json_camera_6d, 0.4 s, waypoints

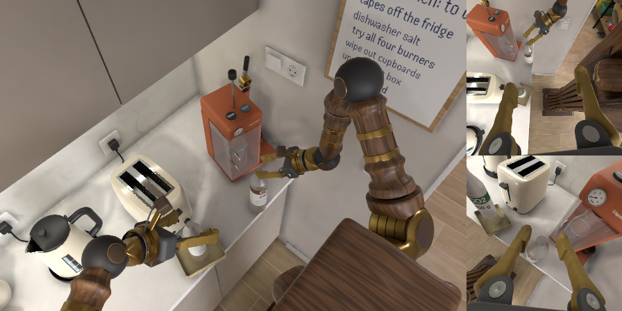R 94 34 1102, -76 14 63, 30 -79 54, 45. L -86 150 751, 58 -8 81, 80 24 -55, 100. Camera 2101, -4 -57 -82
{"right": {"position": [0.094, 0.034, 1.102], "rotation": [-0.572, -0.600, -0.560, 0.300, -0.788, 0.537], "gripper": 0.045}, "left": {"position": [-0.086, 0.150, 0.751], "rotation": [0.149, -0.968, -0.201, 0.798, 0.238, -0.554], "gripper": 0.100}}

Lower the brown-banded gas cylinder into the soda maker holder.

{"right": {"position": [0.076, 0.059, 1.149], "rotation": [-0.577, -0.596, -0.558, 0.301, -0.791, 0.533], "gripper": 0.045}, "left": {"position": [-0.086, 0.150, 0.751], "rotation": [0.149, -0.968, -0.201, 0.799, 0.238, -0.553], "gripper": 0.100}}
